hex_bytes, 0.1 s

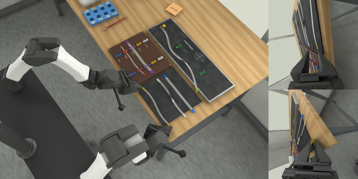R 163 1105 352, 38 52 77, -20 85 -48, 13. L 14 1075 546, 81 50 32, -46 87 -18, 30. Camera 1919, 0 89 45, 100 0 0

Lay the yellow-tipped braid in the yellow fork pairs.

7F37EF81F7F67F3806D328008008008008008009BA
